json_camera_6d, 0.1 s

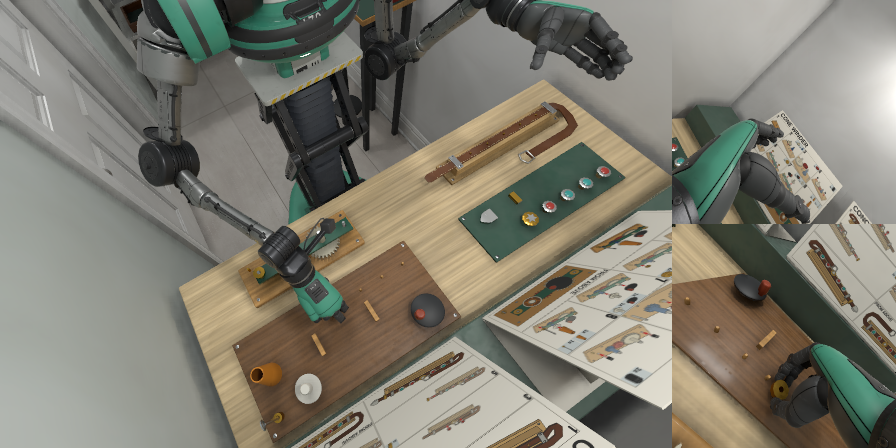R -9 183 745, 8 41 91, 66 66 -36, 20, tips 15 26 124, 24 62 125, 6 62 124, -10 40 59, -21 39 54. L 368 -247 493, -10 93 -36, -99 -5 15, 96, tips 15 12 123, 21 -106 124, 4 -106 125, -13 -107 122, -28 -104 102. Base. Camera 770, -9 -41 -91
{"right": {"position": [-0.009, 0.183, 0.745], "rotation": [0.751, -0.625, 0.214, 0.656, 0.664, -0.360], "gripper": 0.020, "thumb": [0.015, 0.026, 0.124], "index": [0.024, 0.062, 0.125], "middle": [0.006, 0.062, 0.124], "ring": [-0.010, 0.040, 0.059], "little": [-0.021, 0.039, 0.054]}, "left": {"position": [0.368, -0.247, 0.493], "rotation": [-0.123, -0.372, -0.920, -0.988, -0.045, 0.150], "gripper": 0.096, "thumb": [0.015, 0.012, 0.123], "index": [0.021, -0.106, 0.124], "middle": [0.004, -0.106, 0.125], "ring": [-0.013, -0.107, 0.122], "little": [-0.028, -0.104, 0.102]}, "base": [0.000, 0.000, 0.000]}

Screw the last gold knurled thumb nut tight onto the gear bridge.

{"right": {"position": [-0.009, 0.161, 0.730], "rotation": [0.734, -0.639, 0.230, 0.675, 0.649, -0.351], "gripper": 0.005, "thumb": [0.016, 0.035, 0.122], "index": [0.023, 0.056, 0.123], "middle": [0.006, 0.059, 0.123], "ring": [-0.010, 0.040, 0.058], "little": [-0.021, 0.039, 0.053]}, "left": {"position": [0.368, -0.248, 0.493], "rotation": [-0.123, -0.372, -0.920, -0.988, -0.045, 0.151], "gripper": 0.096, "thumb": [0.015, 0.012, 0.123], "index": [0.021, -0.106, 0.124], "middle": [0.004, -0.106, 0.125], "ring": [-0.013, -0.107, 0.122], "little": [-0.028, -0.104, 0.102]}, "base": [0.000, 0.000, 0.000]}
